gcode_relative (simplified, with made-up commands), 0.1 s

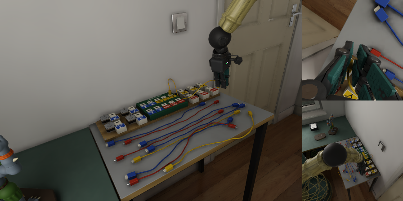R 678 -317 814, 7 -26 -96, -15 95 -27, 10. Base. Camera 182 390 1174, 76 -46 -46, -56 -82 -11

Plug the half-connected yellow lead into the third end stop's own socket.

G91 G1 X12.1 Y-3.5 Z-1.4 A2.7 B-2.4 C-2.1 S0.3
